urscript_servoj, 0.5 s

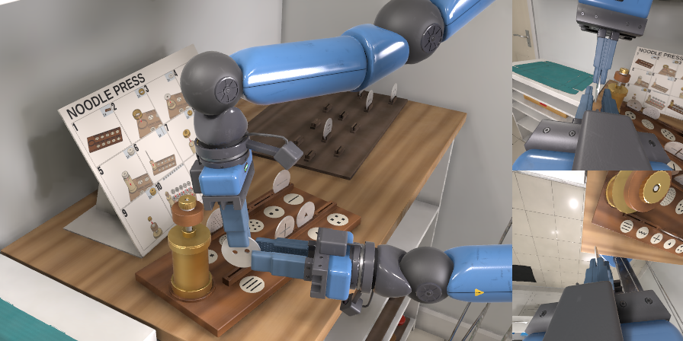R joints -43 56 38 6 -99 43, 517 219 196, -15 0 -99, 1 -100 0, 1. L joints 0 -26 105 -1 11 1, 484 218 169, 100 0 0, 0 -100 0, 20. Torso joints 805. Base. Camera 384 842 670, 15 -85 -50, -98 -18 1
servoj([-0.7470, 0.9714, 0.6581, 0.0998, -1.7359, 0.7458]) # right
rq_move(253) # right
servoj([0.0071, -0.4478, 1.8255, -0.0148, 0.1924, 0.0104]) # left
rq_move(201) # left
set_torso([0.805])
set_base([0.000, 0.000, 0.0000])

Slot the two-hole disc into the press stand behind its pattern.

servoj([-0.7471, 0.9709, 0.6596, 0.0998, -1.7370, 0.7460]) # right
rq_move(254) # right
servoj([0.0068, -0.5771, 1.8930, -0.0102, 0.2543, 0.0055]) # left
set_base([0.000, 0.000, 0.0001])
